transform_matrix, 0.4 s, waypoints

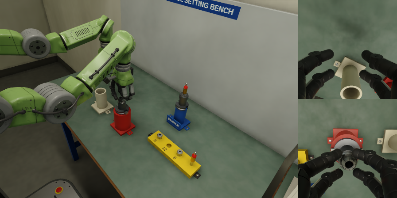R 490 -127 188, -3 5 -100, 0 100 5, 14, tips 19 -15 147, 18 15 146, -18 16 147, -18 -16 146. L 599 124 160, -1 0 -100, 40 -91 0, 43, tips 18 29 147, 18 -29 146, -18 -29 147, -18 29 146. Base. Camera 89 -655 712, 58 53 -62, 70 -71 5
right matrix: -0.999 0.000 -0.034 0.490 -0.002 0.999 0.053 -0.127 0.033 0.053 -0.998 0.188; gripper: 0.014; thumb: 0.019 -0.015 0.147; index: 0.018 0.015 0.146; middle: -0.018 0.016 0.147; ring: -0.018 -0.016 0.146
left matrix: 0.914 0.405 -0.008 0.599 0.405 -0.914 -0.001 0.124 -0.008 -0.002 -1.000 0.160; gripper: 0.043; thumb: 0.018 0.029 0.147; index: 0.018 -0.029 0.146; middle: -0.018 -0.029 0.147; ring: -0.018 0.029 0.146
base: 0.000 0.000 0.000

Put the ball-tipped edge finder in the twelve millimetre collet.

right matrix: -1.000 0.000 -0.026 0.491 -0.001 0.999 0.039 -0.130 0.026 0.039 -0.999 0.198; gripper: 0.021; thumb: 0.019 -0.021 0.147; index: 0.018 0.021 0.146; middle: -0.018 0.021 0.147; ring: -0.018 -0.021 0.146
left matrix: 0.915 0.404 -0.006 0.600 0.404 -0.915 0.000 0.124 -0.005 -0.002 -1.000 0.161; index: 0.018 -0.030 0.146; middle: -0.018 -0.029 0.146; ring: -0.018 0.029 0.147
